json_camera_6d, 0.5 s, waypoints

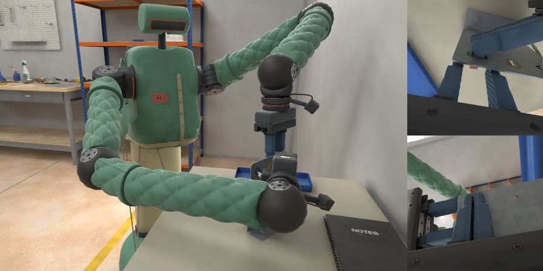R 197 70 681, 30 -27 92, -1 96 28, 1. L 179 55 701, 4 97 23, -74 19 -65, 28. Camera 409, 0 -96 -28
{"right": {"position": [0.197, 0.070, 0.681], "rotation": [0.955, 0.090, -0.283, -0.006, 0.959, 0.285], "gripper": 0.001}, "left": {"position": [0.179, 0.055, 0.701], "rotation": [0.674, 0.146, -0.724, -0.738, 0.186, -0.649], "gripper": 0.028}}

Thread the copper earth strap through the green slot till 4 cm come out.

{"right": {"position": [0.202, 0.072, 0.676], "rotation": [0.955, 0.090, -0.283, -0.006, 0.958, 0.285], "gripper": 0.000}, "left": {"position": [0.173, 0.047, 0.707], "rotation": [0.673, 0.144, -0.725, -0.738, 0.185, -0.649], "gripper": 0.028}}
